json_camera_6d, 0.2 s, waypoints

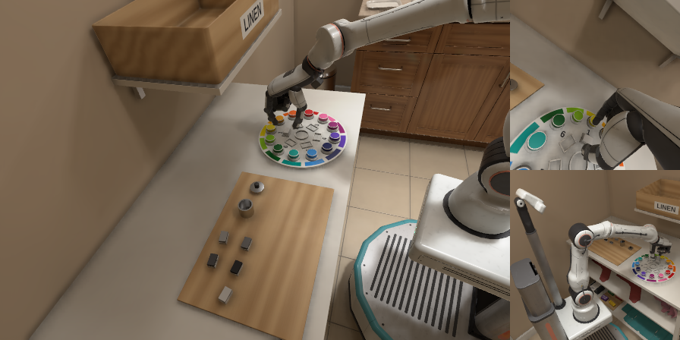R 98 -158 923, 11 69 71, -92 -20 34, 29, tips 21 30 177, 21 101 178, 9 61 98, -14 58 89, -31 57 80. Camera 1438, -11 -68 -72
{"arm": {"position": [0.098, -0.158, 0.923], "rotation": [-0.379, 0.691, -0.615, -0.919, -0.204, 0.338], "gripper": 0.029, "thumb": [0.021, 0.030, 0.177], "index": [0.021, 0.101, 0.178], "middle": [0.009, 0.061, 0.098], "ring": [-0.014, 0.058, 0.089], "little": [-0.031, 0.057, 0.080]}}

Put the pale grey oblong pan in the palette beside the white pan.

{"arm": {"position": [0.088, -0.143, 0.897], "rotation": [-0.372, 0.690, -0.621, -0.922, -0.194, 0.335], "gripper": 0.030, "thumb": [0.022, 0.031, 0.177], "index": [0.021, 0.102, 0.178], "middle": [0.008, 0.062, 0.103], "ring": [-0.014, 0.057, 0.093], "little": [-0.031, 0.056, 0.082]}}
